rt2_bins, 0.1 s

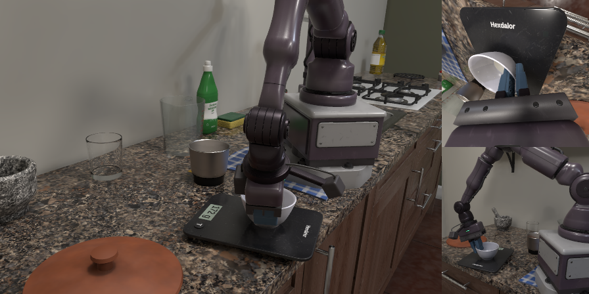R 221 305 55, -15 -34 -93, 31 88 -37, 7. Camera 393 879 372, -15 -93 -32, -99 15 2

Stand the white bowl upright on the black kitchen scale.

0 128 128 127 128 128 126 146
